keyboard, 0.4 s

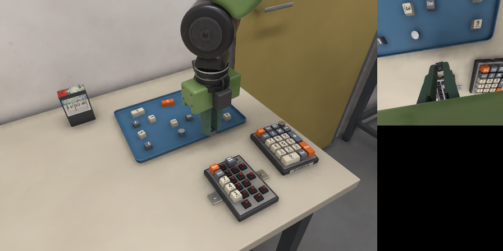R 30 403 450, 0 100 0, 85 0 53, 15. Base. Camera 452, -3 65 76, 100 5 0

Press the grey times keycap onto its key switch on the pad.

> d33 f3 s66 e4 x15
